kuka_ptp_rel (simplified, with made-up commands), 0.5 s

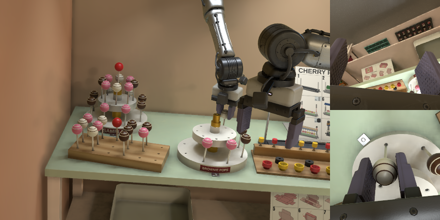R joints -47 46 -35 108 6 -54 45, -49 -318 131, -15 -4 -99, -12 99 -2, 30. L joints 49 18 -58 80 49 -96 48, 561 100 366, 0 0 -100, 0 -100 0, 94. Torso joints 745. Base. Camera 1417 456 724, -77 -54 -34, -60 80 8

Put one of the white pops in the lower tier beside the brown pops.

R: PTP_REL {A1 0.69, A2 -0.41, A3 -0.25, A4 -1.12, A5 0.21, A6 0.36, A7 -0.68}
R: GRIP(29.9)
